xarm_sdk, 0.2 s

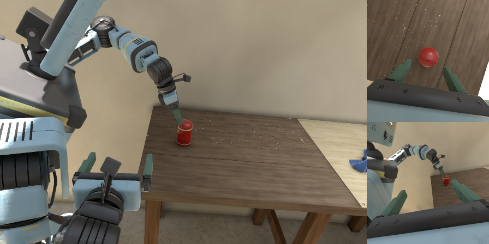R 266 -296 286, 41 91 -7, 91 -41 6, 110. L 580 85 136, 40 -12 -91, -30 -95 0, 80. Base. Camera 179 -730 647, 40 76 -51, 91 -41 10
right.set_servo_cartesian([265.6, -296.2, 285.7, 140.0, -84.8, 105.9])
right.set_gripper_position(850)
left.set_servo_cartesian([579.9, 84.7, 136.4, -179.8, -24.9, -17.4])
left.set_gripper_position(617)
base.move(0.0, 0.0, 0.0)

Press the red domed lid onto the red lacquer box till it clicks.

left.set_servo_cartesian([566.1, 88.9, 171.4, -179.8, -24.7, -17.4])
base.move(0.1, -0.1, 0.0)
